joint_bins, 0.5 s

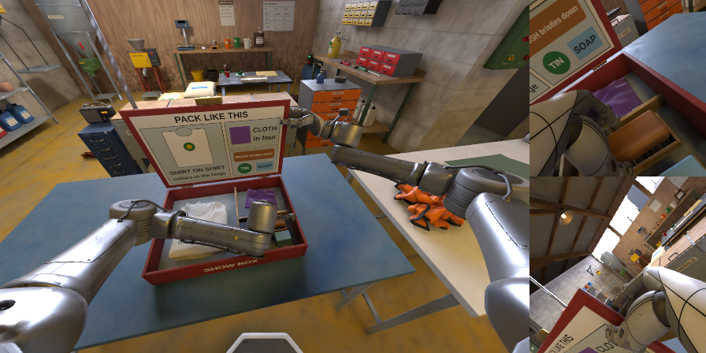R joints 63 53 -70 84 25 24 139, 749 -67 372, -18 98 0, 98 17 8, 12, tips 16 36 134, 25 65 135, 7 64 135, -11 43 71. L joints 55 29 -84 119 19 -97 111, 532 -7 48, 1 -7 -100, -98 -17 0, 40, tips 14 -20 134, 25 -77 135, 6 -77 135, -11 -77 132. Torso joints 702. Base. Head 0 42. Camera 140 -1 647, 74 0 -67, 0 -100 0

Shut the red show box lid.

128 128 128 128 128 128 128 27 128 128 128 128 128 128 128 128 128 128 128 128 128 128 128 128 128 128 128 123 128 140 129 128 119 129 128 121 129 128 121 128 128 128 128 128 128 128
